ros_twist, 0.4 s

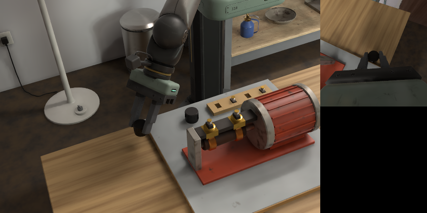R 584 -516 53, 28 -51 -81, -88 -48 0, 31. Camera 1266 -674 706, -72 22 -65, 36 93 -8

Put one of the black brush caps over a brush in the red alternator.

twist: {linear: {x: 0.084, y: 0.063, z: 0.138}, angular: {x: -0.01, y: 0.01, z: 1.12}}
gripper: {position: 0.025}
